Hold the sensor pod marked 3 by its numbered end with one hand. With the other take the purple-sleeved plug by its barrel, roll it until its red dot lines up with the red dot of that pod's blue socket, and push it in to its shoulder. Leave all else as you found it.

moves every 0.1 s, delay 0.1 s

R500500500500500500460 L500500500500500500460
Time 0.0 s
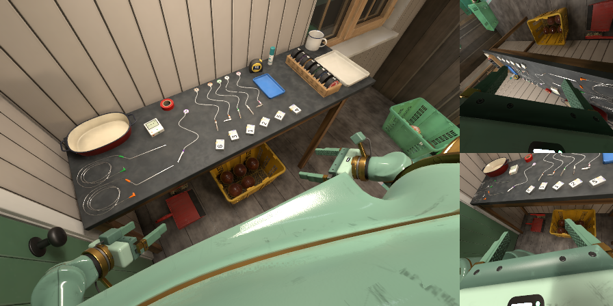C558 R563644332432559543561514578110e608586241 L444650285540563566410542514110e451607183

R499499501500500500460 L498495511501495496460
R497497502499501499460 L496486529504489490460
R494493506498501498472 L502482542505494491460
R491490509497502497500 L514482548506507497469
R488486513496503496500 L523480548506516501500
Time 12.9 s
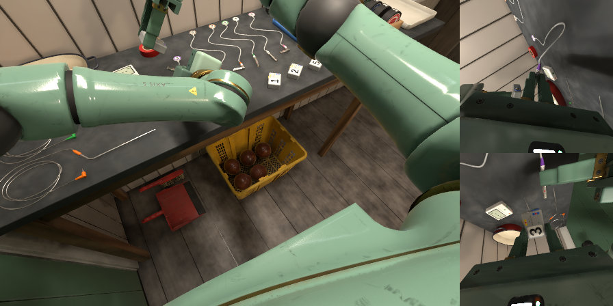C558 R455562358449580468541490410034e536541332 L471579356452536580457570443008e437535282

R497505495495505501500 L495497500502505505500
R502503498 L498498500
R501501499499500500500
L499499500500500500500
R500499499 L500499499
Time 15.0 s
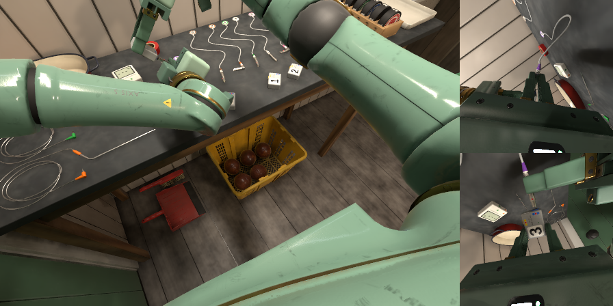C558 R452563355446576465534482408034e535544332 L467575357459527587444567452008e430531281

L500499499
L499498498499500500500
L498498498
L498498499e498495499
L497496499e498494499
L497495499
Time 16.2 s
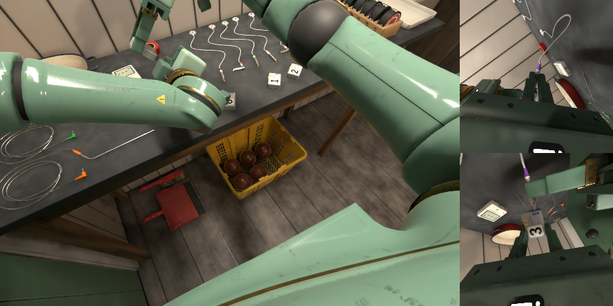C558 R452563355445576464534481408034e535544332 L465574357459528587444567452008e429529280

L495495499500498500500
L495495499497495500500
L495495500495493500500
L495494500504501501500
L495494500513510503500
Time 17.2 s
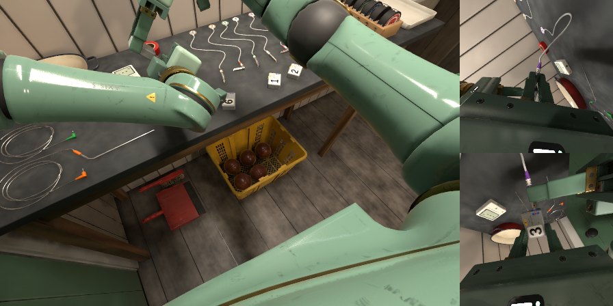C558 R452562355445576464535482408034e535544332 L464572356460529587444567452008e426527279

hold
L499498500
L500500501
L501501501501499501500
L502501500
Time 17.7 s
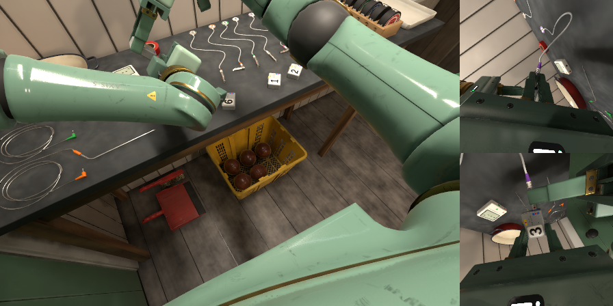C558 R452563355445576464535482408034e535544332 L464572356459529587444567452008e426528280

hold
hold
hold
L498498499
L497497499
hold
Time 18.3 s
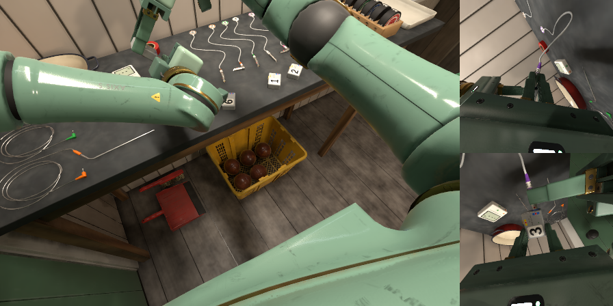C558 R452563355446576465534482408034e535544332 L464573356459528587444567452008e427528280

L499498500501499500522
L500499500
hold
hold
L501499498
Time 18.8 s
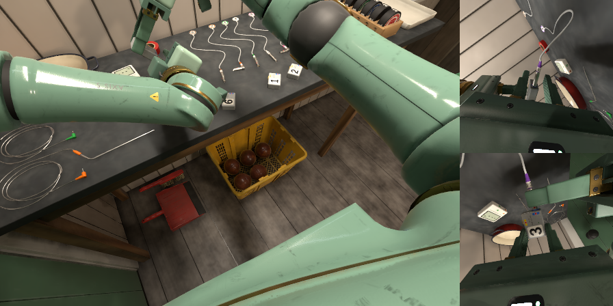C558 R452563355446576465534482408034e535544332 L464572356458528587444567452030e427528280

L503497493
L506495487e501494500
L508494483499500500500
R501500499 L508494482497498500500
R502502498502498500500 L506495481495496499500
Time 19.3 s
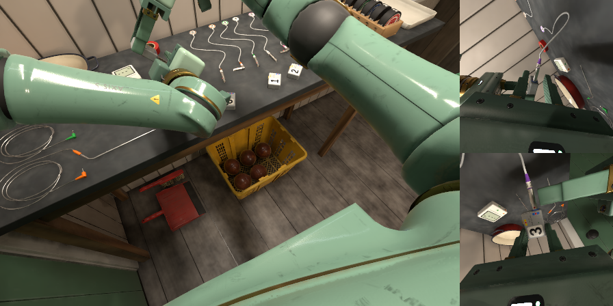C558 R452563355446576464534482408034e535544332 L466571352459528587444567451030e427526280

R504504497503494500500 L505497480494494497500
R508507495506488499500 L503499476492491496500
R512511494509484499500 L502501472489490496500
R516514492511479498500 L500502470488490496500
R519517490513475498500 L497504469488489495500
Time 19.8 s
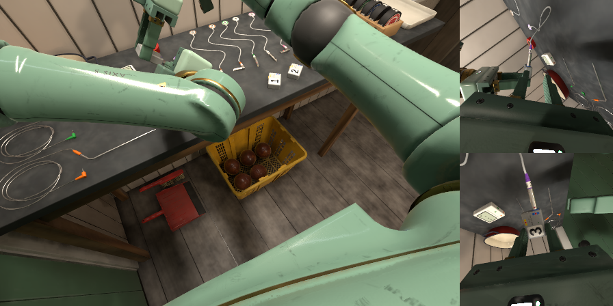C558 R455567354452580464548489413034e537544332 L468570340451542576454562437030e429525280

R520517490514474498500 L495505469488488495500
R521517490513474498500 L494506469488488495500
R522515490513474497500e512500502 L494507469488489495500
R521516490514474497500 L493508469487489495500
R520517490514474498500 L493508470487489495500
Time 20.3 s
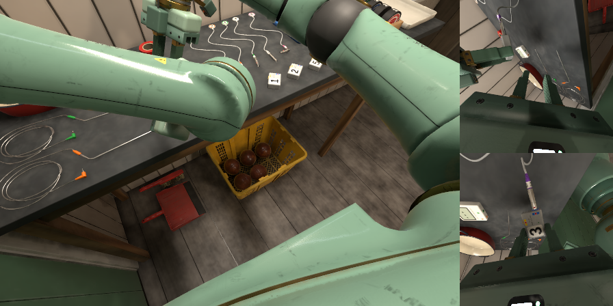C558 R466576348472590467583505444034e543544334 L465573323443561555473550417030e430516279

R520517490513473498500 L493507470487489495500
R520517491513474498500 L493508469488488495500
R518518491514474498500 L492508469488488495500
R516520492514474498500 L492508469487489495500
R514521493513474498500 L493507470488489495500e491499497
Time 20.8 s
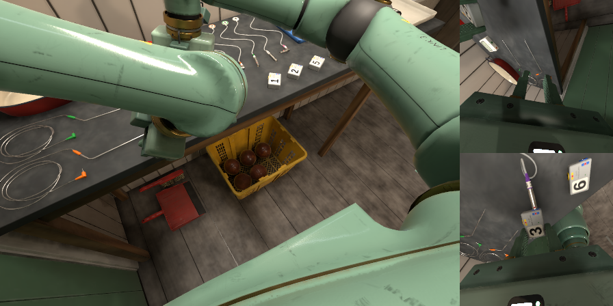C558 R476586344488598483599511493034e552544335 L462577308440575528495531405030e429510277

R512522495513475498500 L494506472489490495500
R509522496512477498500 L495506474489491496500
R506519497510481498500 L496505478491492497500
R503515499508485499500 L497503483493493497500
R501510499505490500500 L498501488495495498500
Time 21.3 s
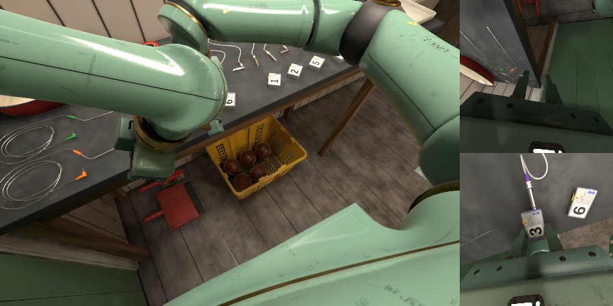C558 R482598341496600502593503537034e556545335 L459581294444583503513512402030e424510275

R500506499503494500500 L499500492
R501504500502497500500 L500500496499499500500
R500504500
R500504499
R500504499
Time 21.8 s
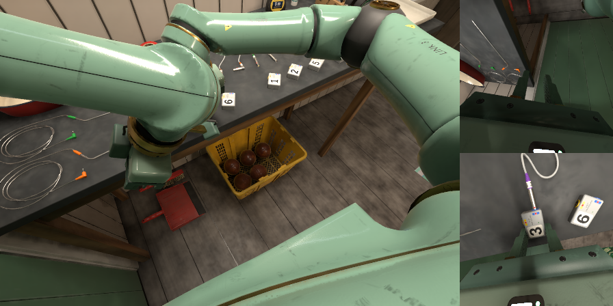C558 R482602342495600508588500548034e557546334 L458582290446584496518507402030e423509275

hold
hold
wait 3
R499499500
hold
hold
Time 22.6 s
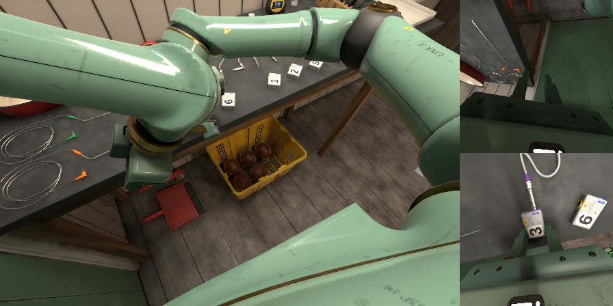C558 R482603341495600508588501547034e557547334 L458582290446584496518507402030e423509275

hold
R500500499
R500501499
hold
hold
R500500499500500500514
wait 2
R501497500
R501488500
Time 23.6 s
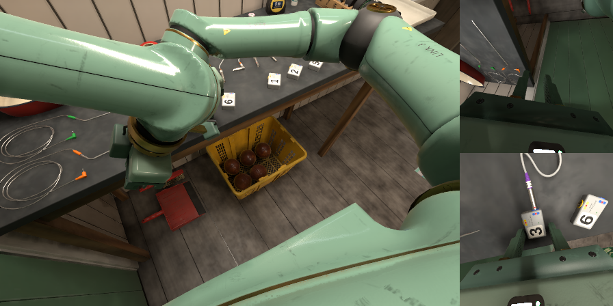C558 R482603341495600508588500547048e556547334 L458582290446584496518507402030e423509275

R501476499
R504462500
R508453501
R508459501
R506471500
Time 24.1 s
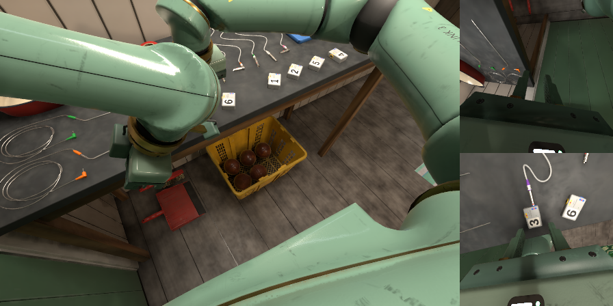C558 R484588342495600508588501547048e558538335 L458582290446584496518507402030e423509275

R503485500
hold
hold
hold
hold
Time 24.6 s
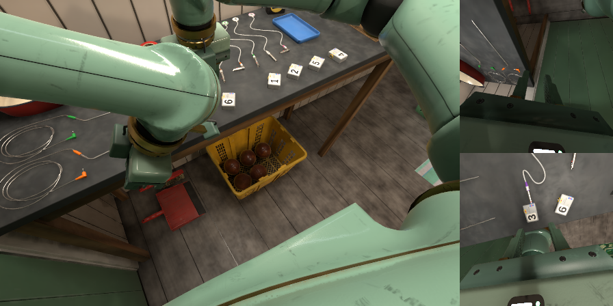C558 R485581342495600508588501547048e559533335 L458582290446584496518507402030e423509275

hold
hold
hold
hold
hold
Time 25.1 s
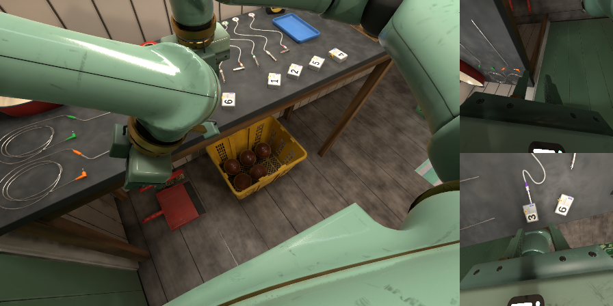C558 R485581342495600508588500547048e559533335 L458582290446584496518507402030e423509275

done
